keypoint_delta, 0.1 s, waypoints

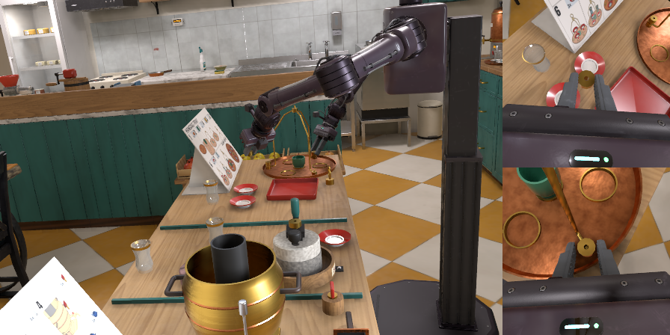R 230 616 2093, -55 79 -26, -43 0 90, 30. L -47 460 1641, -33 71 62, 88 0 47, 22. Base. Camera 651, -3 30 95, 100 10 0

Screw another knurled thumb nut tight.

R477499529551500468536500423 L500500500492500496508500505 B500500500
